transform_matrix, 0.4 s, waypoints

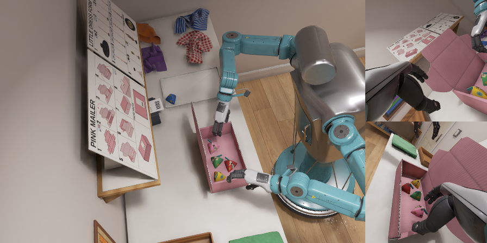R 522 -13 902, 1 1 -100, 61 79 1, 66, tips 15 7 124, 21 87 125, 4 88 125. L 527 309 993, 52 -24 -82, -74 35 -57, 66, tips 15 -7 125, 21 -87 126, 4 -87 125. Base. Camera 681 882 2213, 1 -59 -80, -98 15 -12
right matrix: -0.795 0.607 0.005 0.522 0.607 0.795 0.006 -0.013 -0.001 0.008 -1.000 0.902; gripper: 0.066; thumb: 0.015 0.007 0.124; index: 0.021 0.087 0.125; middle: 0.004 0.088 0.125
left matrix: -0.425 -0.742 0.519 0.527 -0.905 0.349 -0.243 0.309 -0.001 -0.573 -0.820 0.993; gripper: 0.066; thumb: 0.015 -0.007 0.125; index: 0.021 -0.087 0.126; middle: 0.004 -0.087 0.125
base: 0.000 0.000 0.000

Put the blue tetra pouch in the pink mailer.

right matrix: -0.666 0.746 0.001 0.543 0.746 0.666 -0.001 -0.138 -0.001 0.000 -1.000 0.902; thumb: 0.015 0.006 0.124; index: 0.021 0.088 0.125
left matrix: -0.425 -0.743 0.518 0.526 -0.905 0.349 -0.241 0.309 -0.002 -0.572 -0.821 0.993; thumb: 0.016 -0.007 0.125; index: 0.021 -0.087 0.125
